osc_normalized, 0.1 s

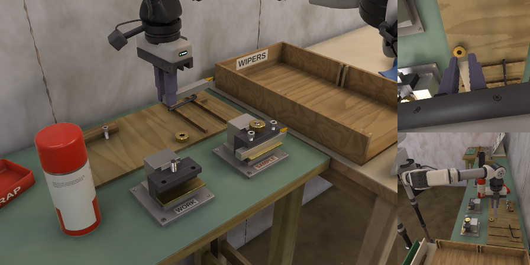R 794 -204 912, 1 0 -100, 99 -11 1, 15. Base. Camera 291 246 1267, 57 -61 -55, -74 -67 -2

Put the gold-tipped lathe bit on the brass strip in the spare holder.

[-0.101, 0.112, -0.002, -0.002, 0.004, -0.009, 1.00, 0.000, 0.000, 0.000]
